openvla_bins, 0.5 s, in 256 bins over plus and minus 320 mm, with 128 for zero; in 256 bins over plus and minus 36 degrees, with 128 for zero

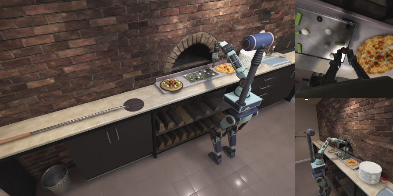R 837 -404 2036, 6 81 59, 59 -51 63, 19. Base. Camera 1030, -5 -80 -60

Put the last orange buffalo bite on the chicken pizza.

171 115 146 125 87 99 32 128 128 128
